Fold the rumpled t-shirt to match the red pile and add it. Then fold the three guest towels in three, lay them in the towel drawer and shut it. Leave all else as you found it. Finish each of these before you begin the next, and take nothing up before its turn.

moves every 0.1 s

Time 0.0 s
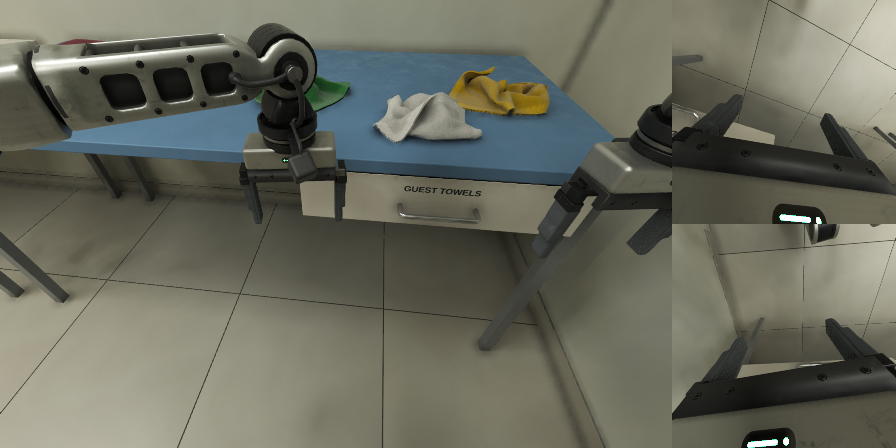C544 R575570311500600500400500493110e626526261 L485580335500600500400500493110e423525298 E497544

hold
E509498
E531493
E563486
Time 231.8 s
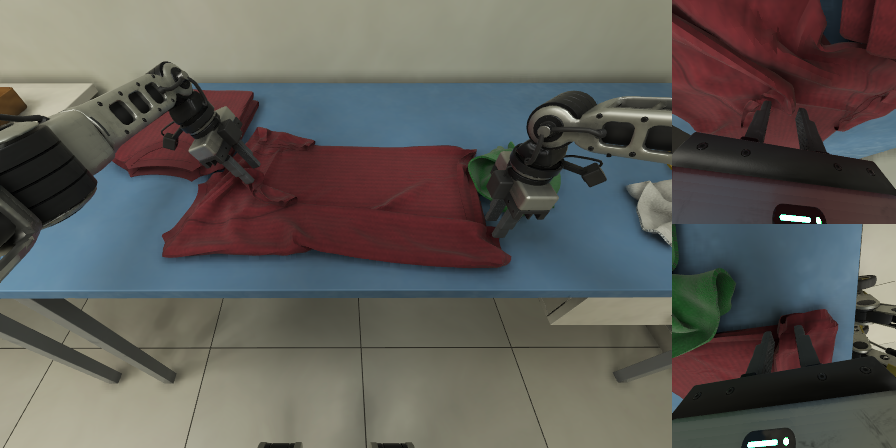C551 R573609340500600500502500400030e612530284 L454608375547588505513488598036e427547301 E500550

R501482500 L494479502
L497490502
hold
L501500500
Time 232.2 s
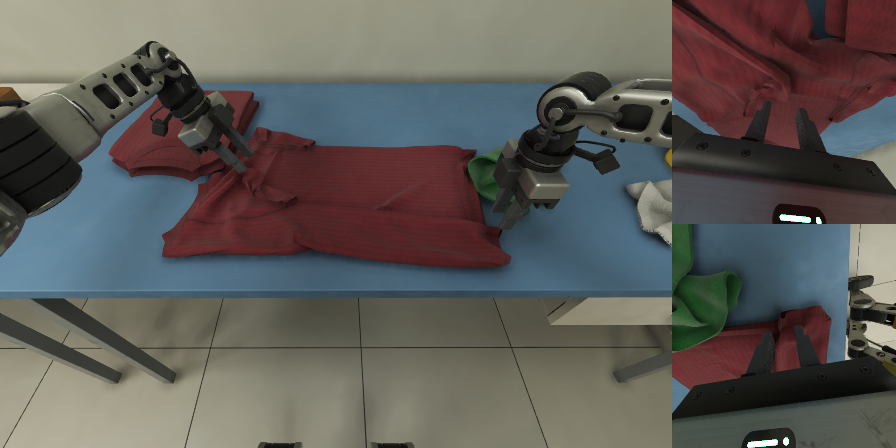C551 R573604340500600500502500400030e612529283 L452602376547588504513488598036e426545301 E500550

R500500500
hold
hold
R500497501500495500500 L498497498499497501500
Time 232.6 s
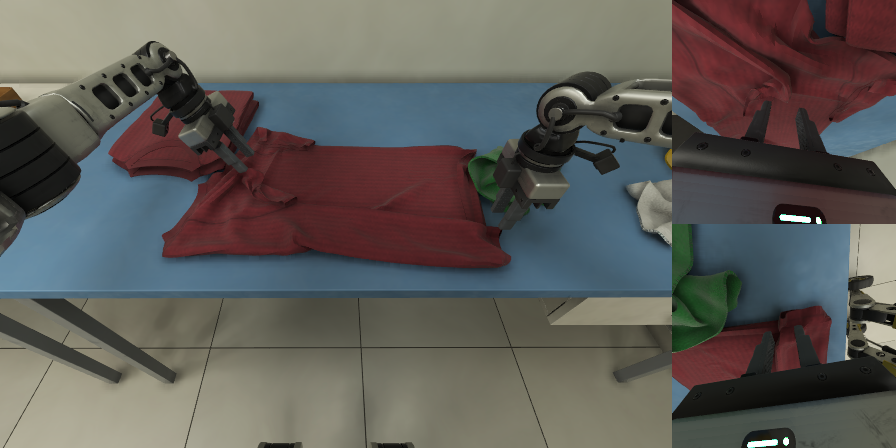C551 R574604340500600500502500400030e612529283 L452602376547588505513488598036e426545301 E500550

R500492503500488500503 L495492495498493503500
R499488505500484500500 L492489492498491504500
R499488505500482500500 L492488491498490504500
R500488505500482500500 L492488491497490503500
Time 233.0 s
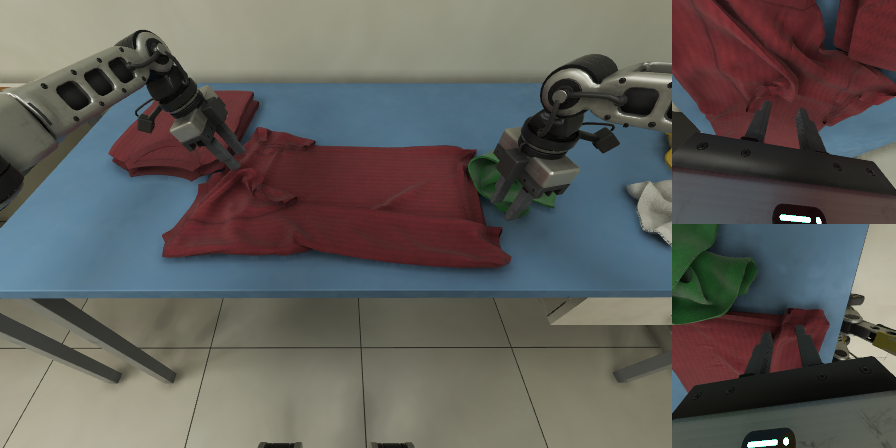C551 R573599342500600499527499404033e612528284 L449597372540591508499492600036e415544297 E500550

R500488505500483500500 L493488491497491503503
R500488505500483500500 L493489491497491504500
R500488504500483500503 L493489491497490504500
R500489505500483500500 L492488491498490504500
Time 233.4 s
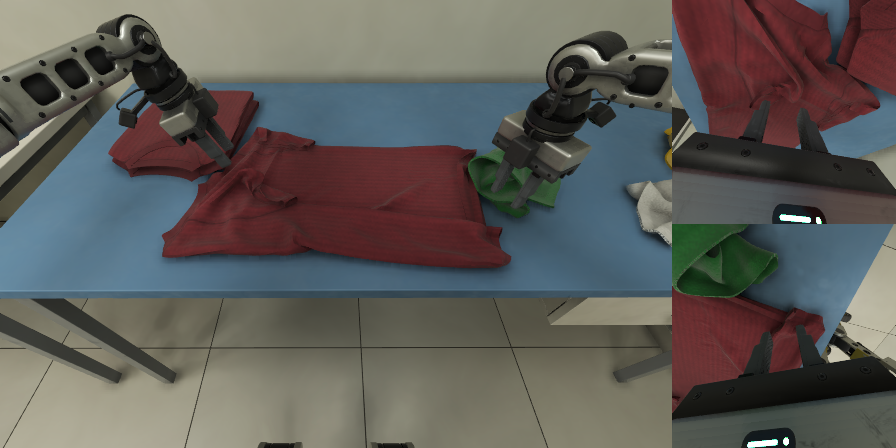C551 R573594344500600500552500414036e611526285 L446592368534594510484496599039e407541294 E500550

R500489505500482500503 L492488491498491504500
R500488505501482500500 L493489491497491504500
R500488505500483500500e497492502 L493489491497490504500
R500488505500483500500 L492488491497490504500
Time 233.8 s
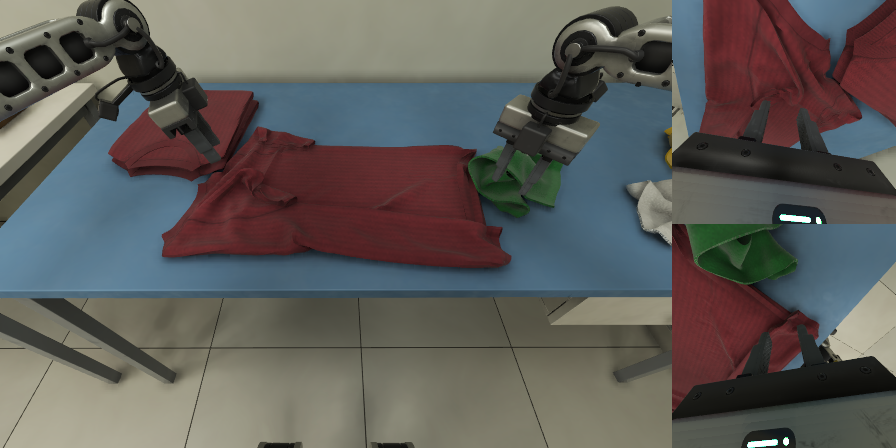C551 R573588347500600500573500432037e610523286 L443586364526596511469498595039e402538291 E500550

R499488505500483500500 L492488491497491504500
R500489504500483500500 L492488491497491504500
R500488504500483500503 L493488491497490504500
R499488505500483500500 L493488491497490504500
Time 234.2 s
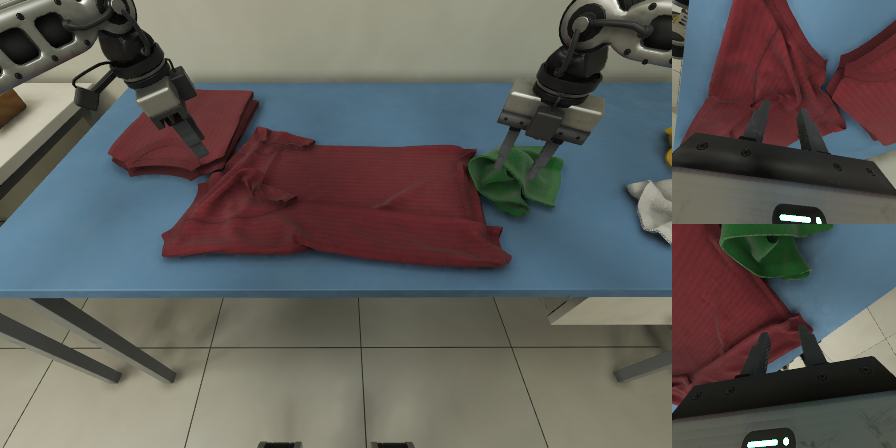C551 R573583349500600500589500454040e609522286 L439581360519598510455500589039e399534289 E500550

R499488505500483500500 L493488491497491504500
R500492503500487500500 L494492493498493503500
L497496497
R500500500500499500500
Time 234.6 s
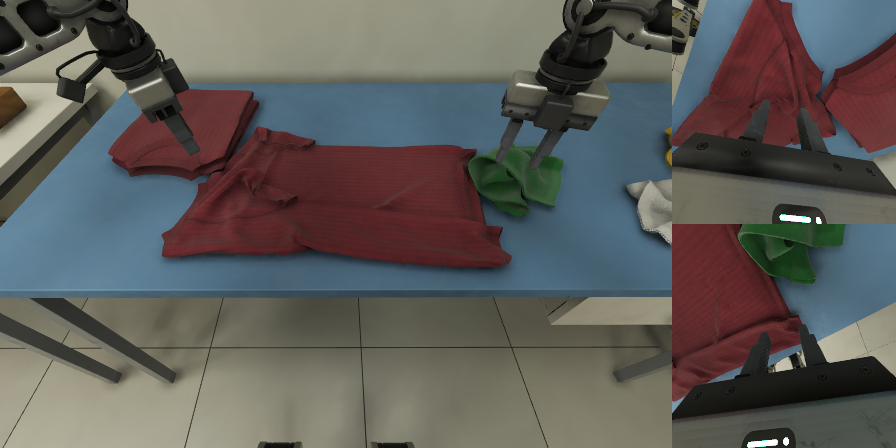C551 R573580350500600500595500468040e608521287 L437578357515599509448500586039e398532288 E500550

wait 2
R500500500
B502500500
B511500500
B525500500
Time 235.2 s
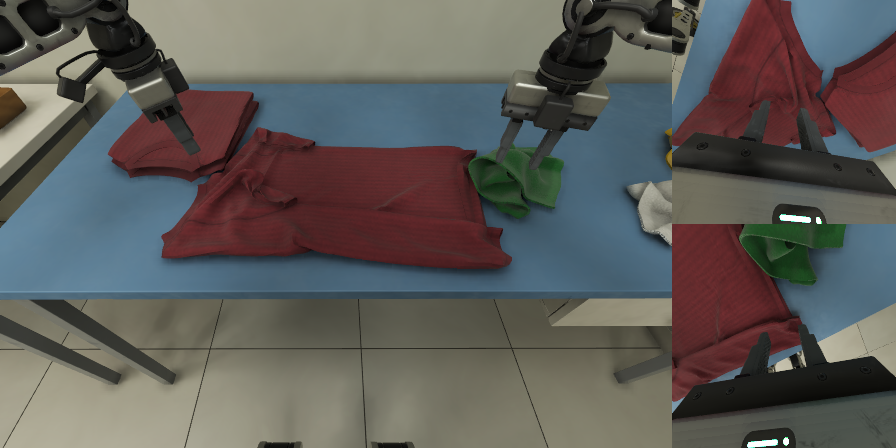C550 R573580350500600500595500468040e608521288 L437578358515598509448500586039e398532289 E500550

B539500500
B549500500
B553500501
B550500501
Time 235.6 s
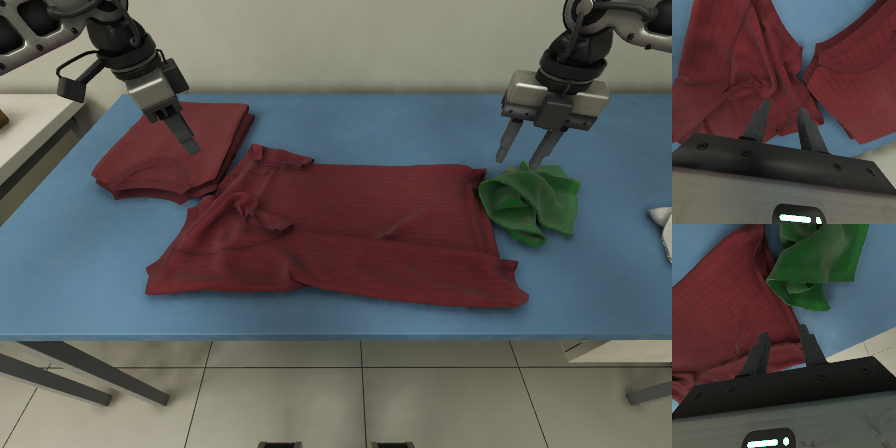C551 R573580350500600500595500467040e608521287 L437578357515599509448500586039e398532288 E500550

B540500500
B526500500
B510500500
hold
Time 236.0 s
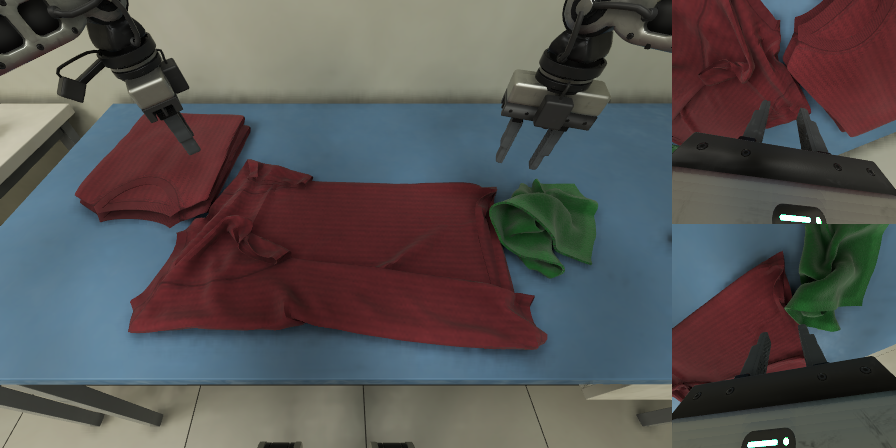C551 R573580350500600499595500467040e608521287 L437578357515599508448500586039e398532287 E500550

hold
hold
hold
hold
